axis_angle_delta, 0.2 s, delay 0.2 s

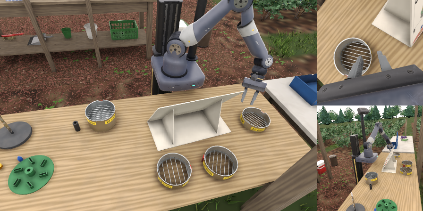R 374 330 116, 40 -28 -87, -58 -82 0, 40. Base. Camera 994 -352 835, -67 20 -72, 23 97 5

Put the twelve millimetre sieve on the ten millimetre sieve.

position: 0.6 1.2 -2.0; rotation: 0.16 0.18 -0.97 0.7
base: 0.0 0.0 0.0
